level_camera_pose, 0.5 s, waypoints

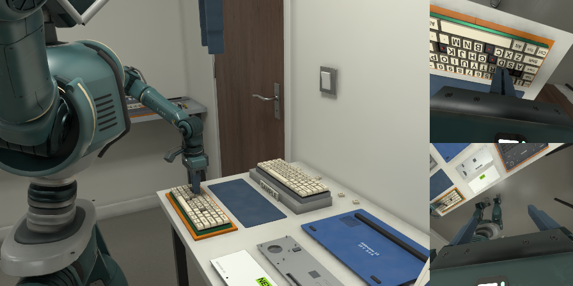R -8 48 599, 0 100 0, 10 0 -99, 110. L -94 556 1194, 0 100 1, -37 0 93, 3. Base. Camera 599, -2 32 95, 100 6 0
R498512400500600500510500401110 L476639549500600501463500593003 B500500500

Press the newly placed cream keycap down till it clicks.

L476638549500600500463500593007
